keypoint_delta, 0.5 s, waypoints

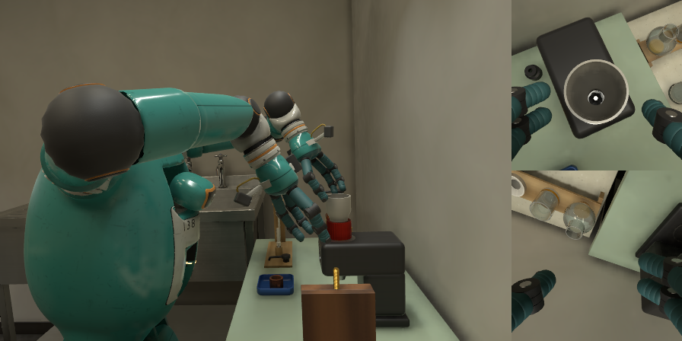R 87 191 644, 49 87 -1, -28 17 94, 67, tips 0 -42 145, 12 41 147, -12 41 146. L 162 162 861, 44 86 -26, -53 1 -85, 74, tips 0 46 145, 12 -45 146, -12 -45 146. Base. Camera 460, -1 12 99, 100 6 0

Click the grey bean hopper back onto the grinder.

R501500501501499495498500504t500500500i500500500m500501500 L477479581517502507495502529t500500500i500499500m500500500 B500500500
